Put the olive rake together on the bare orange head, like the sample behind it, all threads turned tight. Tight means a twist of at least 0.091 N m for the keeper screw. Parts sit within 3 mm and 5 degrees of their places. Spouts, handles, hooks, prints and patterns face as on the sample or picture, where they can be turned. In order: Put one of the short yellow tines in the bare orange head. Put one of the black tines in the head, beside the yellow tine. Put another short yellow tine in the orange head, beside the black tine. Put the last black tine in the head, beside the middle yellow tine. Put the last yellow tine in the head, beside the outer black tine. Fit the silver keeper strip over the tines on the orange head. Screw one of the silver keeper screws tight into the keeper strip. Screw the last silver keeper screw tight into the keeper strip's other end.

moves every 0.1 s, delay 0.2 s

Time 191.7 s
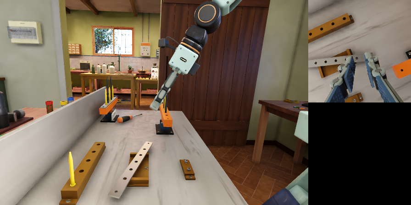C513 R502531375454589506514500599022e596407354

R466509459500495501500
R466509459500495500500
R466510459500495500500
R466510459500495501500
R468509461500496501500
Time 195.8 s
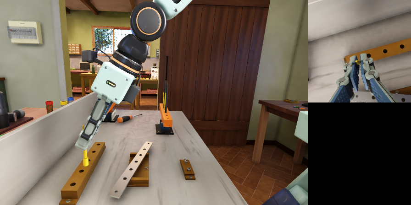C513 R464543338453588501501499600006e562423338

R531491542500506500500
R532491541500505500500
R532490541500505499500
R531490542500505499500
R531491542500506499500
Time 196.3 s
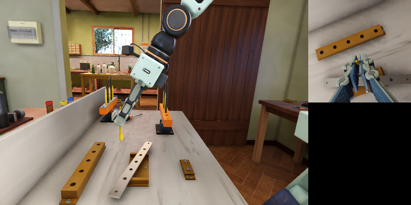C513 R481537361453588506511499599006e576415348

R531491542500506500500
R532490541500506500500
R532490541500505500500
R531491542500505500500
R531491541500505500500
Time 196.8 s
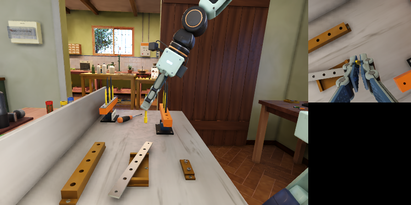C513 R498532383454588510521500598006e590410356

R531491541501505500500e522497509
R529493539501505500500e520498509
R525497533500505500500
R515505520
R507511509
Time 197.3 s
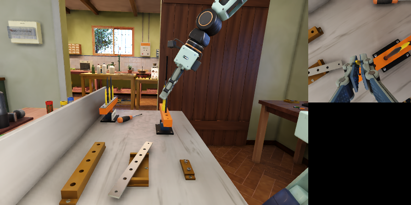C513 R513527405455588514530500595006e603408362

R502509503
hold
R500500500500501500500
hold
hold
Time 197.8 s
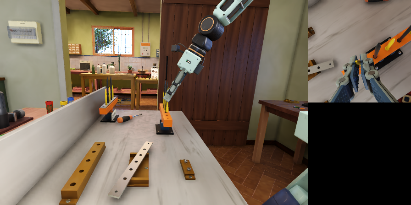C513 R516530409455588515532500595006e604409365

hold
R500502500
R500505500500500499500
R500506500
R499505500
R500505499
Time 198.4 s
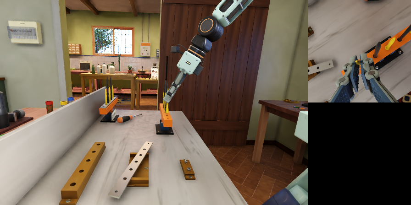C513 R516532409456588515532500595006e603409365

R500506500
R500506500
R500506500
R500506500
R500506500
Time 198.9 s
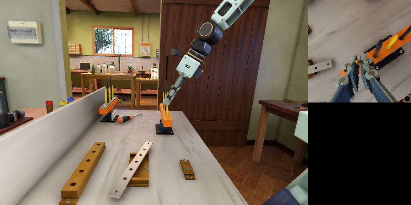C513 R516535409456588515532500595006e601410367

R500505500
R500505500
R500506500
R500506500
hold
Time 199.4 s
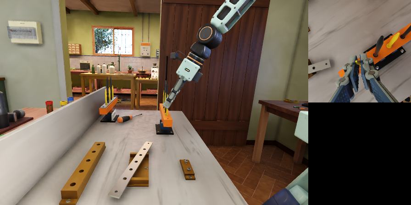C513 R516538409456588515532500595006e600411369

hold
R500501500500500500513
hold
hold
hold
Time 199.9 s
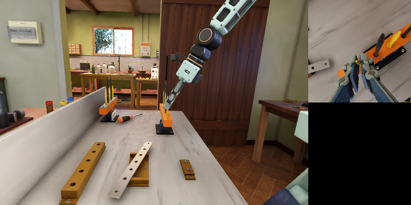C513 R516539409456588515532500595009e599411370

R501499500
R503494499
R507488497
R513481493501498499500
R516477487502495498500
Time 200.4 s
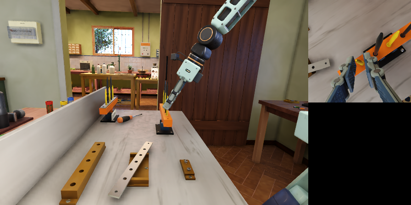C513 R517537409456588515532500595019e600411369

R511482474505487494500
R503493461507479489529
R490505456508473487500
R480512460507471486500
R474517464506471487500
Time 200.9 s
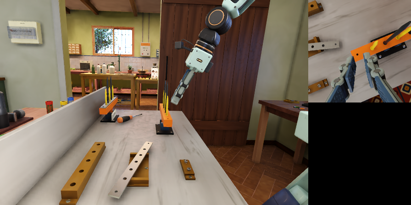C513 R522530395462592513508489599019e606406356

R470520465506471488500
R469520465505470489500
R469520466503470489500
R470519467502471489500
R469519466502470490500
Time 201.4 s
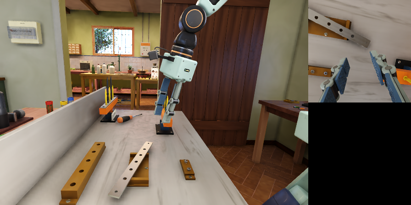C513 R507539375479598508451483585048e590411361

R470519467501470491500
R473519469499471491500
R479521476499474492500
R486522485499479494500
R494518493498485497500
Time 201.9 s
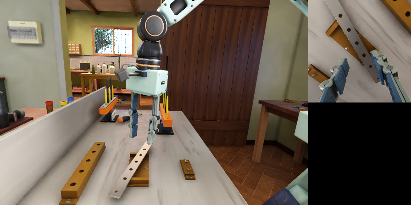C513 R492550358496600502411496546048e568426367

R498513497498490499500
R500507500
R500502500500499500500
hold
hold
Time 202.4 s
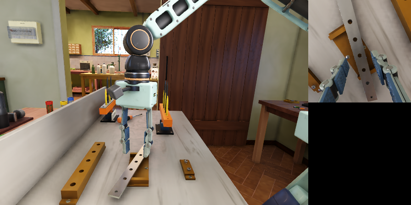C513 R490557355501600500404501526048e560435370

R500504500e499503503
R500509500e497505504
R500513500e495507502
R500514500
R500513500
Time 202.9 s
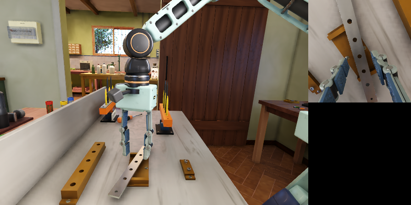C513 R490560355501600500403501526048e559437371

R500509500
R500505500
hold
hold
R500500500500500500460
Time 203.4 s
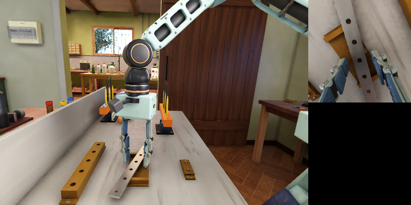C513 R490565355501600500404501526048e557439371

R500500500500500500460
R500500500500500500460
R500500500500500500460
hold
hold
hold
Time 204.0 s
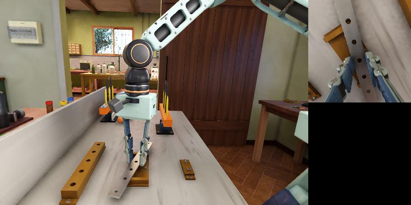C513 R490565355501600500404501526027e557439371

hold
hold
hold
R500493500
R501484501
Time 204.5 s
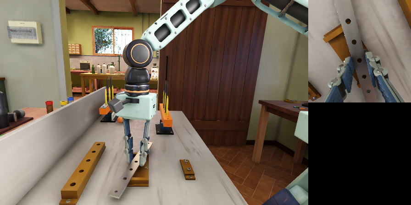C513 R490565355501600500404501526026e557439371

R503472508500498500500
R506463516500496500500
R508459524500495500500
R510458528500494500500
R511457530500493499500
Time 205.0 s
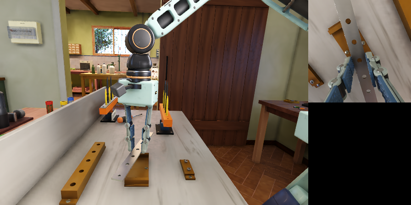C513 R491554358501600500403501523026e562434372

R511457531500493499500
R511457530500493500500
R511458530500493500500
R512458531500493500500e521491506
R512460533500493499500
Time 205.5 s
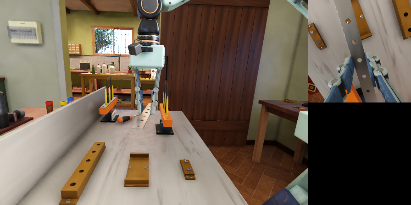C513 R496531374501600499401501511026e577424376

R514465538500494499500
R515472541500496500500
R516481546501497500500
R518489548
R518495549500499500500
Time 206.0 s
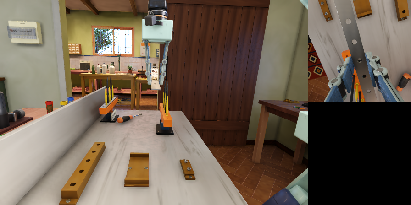C513 R503511394501600499400501499026e587421379

R518498549
R517500547
R515501542
R510505528
R505508513e502506509
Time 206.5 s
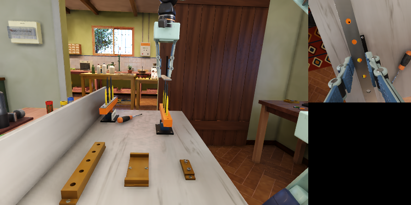C513 R512508420501600498400501497026e592424387

R502506505
hold
hold
hold
hold
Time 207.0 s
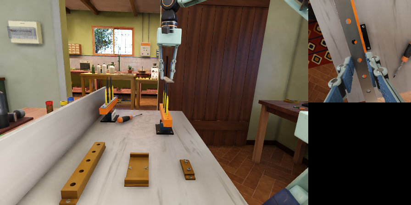C513 R515511429501600499400501497026e593426391

R499503499
R499507499
R500510500500500499500
R500511500
R500514500
R500517500
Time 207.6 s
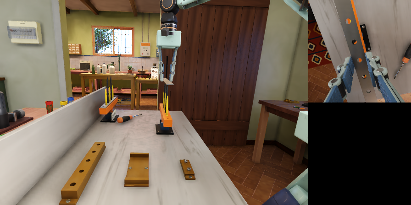C513 R515513428502600499400502497026e593427392

R500521500
R500523499
R500523500
R500522500
R500523500
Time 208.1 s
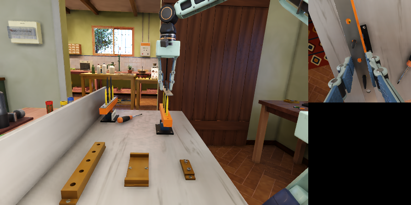C513 R515523428502600499400502497026e591429394

R500523500
R500523500
R500522500
R500521500
R500518500
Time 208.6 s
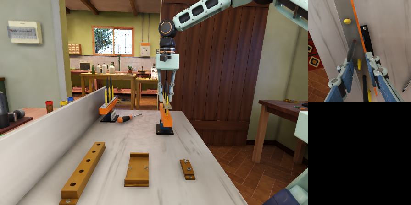C513 R515536428502600499400502497026e589433397

R501513500
R500507500
R500503499
hold
hold
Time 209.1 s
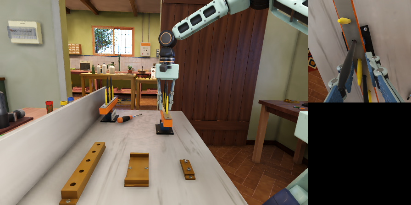C513 R515545428502600499400502497026e588436399

R500500500500500500518
hold
hold
hold
hold
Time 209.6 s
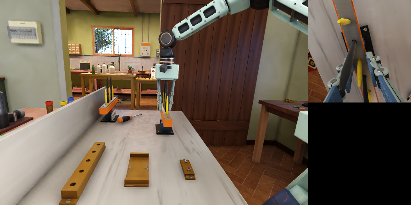C513 R515545428502600499400502497032e588436398

hold
R500497499
R500490498
R500485489
R500485474
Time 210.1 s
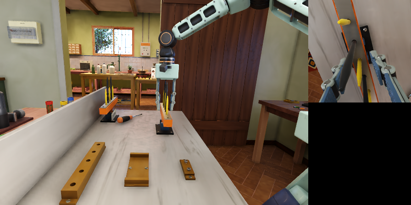C513 R515544428502600499400502497044e588436398

R500489459e505481484
R500494451e504481482
R500498448
R501500446499498500500
R504504447499493500478
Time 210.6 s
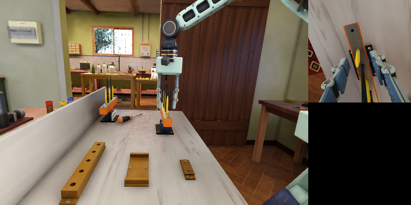C513 R515538409501600500400501497044e590428391

R508511448500486500500
R510517450500481500500
R511520452499478500500
R513522454499476500500
R513522453499475500500
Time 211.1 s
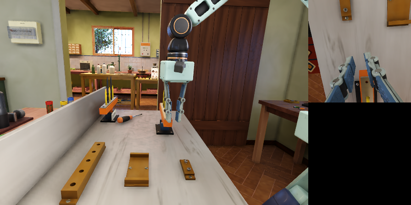C513 R520544381501600500403501475023e590420381

R512523458499477500500
R509525466500479500500e485509502
R506524478500483500500
R503519489499488500500
R501512497499493500500
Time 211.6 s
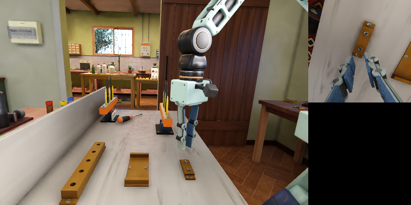C513 R526556360501600500423501437022e584422379

R500505500
hold
hold
R500505500
R500509500
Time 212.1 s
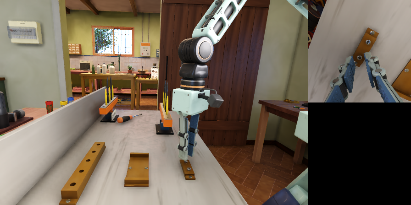C513 R527561358501600499428500430022e581425381

R500511500
R500509500
R500505500
hold
hold
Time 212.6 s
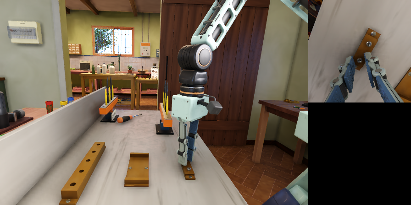C513 R527565358501600499428500430022e578427381

R500500500500500500478
hold
hold
hold
hold
hold
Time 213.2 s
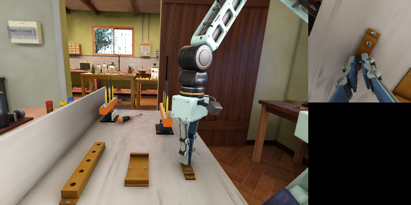C513 R527565358501600499428500430010e578427381

hold
hold
R500494500
R500486501500499500500
R499479504501496500500
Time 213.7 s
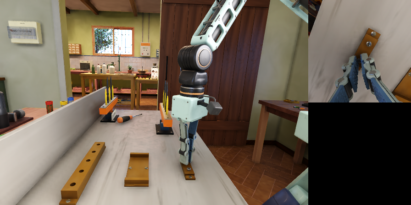C513 R527565358501600499428500430009e578427381

R497475509500494499500
R493472521500491499500
R488472534500489500500
R486472540500488500500
R486473542500487500500
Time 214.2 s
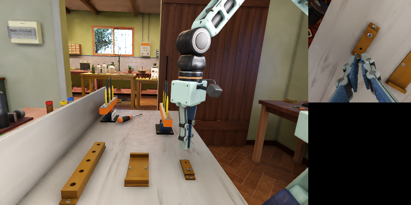C513 R525554363501600500435501424009e585423382

R486473544500487500500
R488475544500488500500
R492483542500488500500
R496492539501490500500
R498500529501493500500
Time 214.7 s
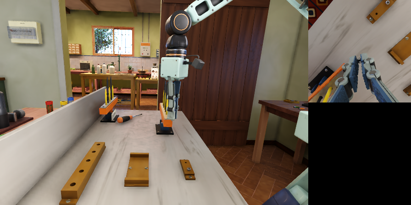C513 R517539385501600499454500411009e593426391

R499504517501496500500
R500504507
hold
hold
hold
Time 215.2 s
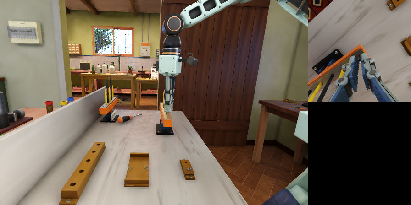C513 R516538398501600500465500406009e595430396

R500503499
R500506499
R499507499
R499507499
R500506500
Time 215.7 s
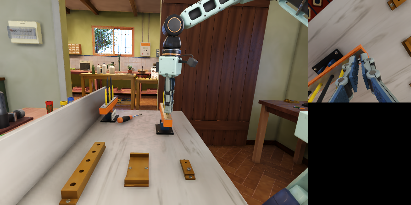C513 R516540398501600500465501406009e594430396

R500505500
R500504500
R500504500
R500504500
R500503500
